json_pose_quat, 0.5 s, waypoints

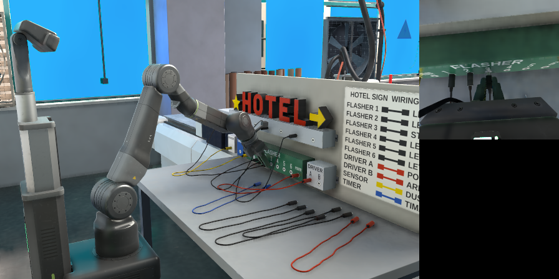R 706 63 929, 57 0 -82, 0 -100 0, 12. Base. Camera -210 -1261 1383, 44 87 -21, 89 -45 -2
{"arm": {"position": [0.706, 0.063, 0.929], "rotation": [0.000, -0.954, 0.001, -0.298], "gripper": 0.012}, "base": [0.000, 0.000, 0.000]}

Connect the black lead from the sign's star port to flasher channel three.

{"arm": {"position": [0.727, 0.062, 0.930], "rotation": [-0.001, -0.953, 0.001, -0.304], "gripper": 0.000}}
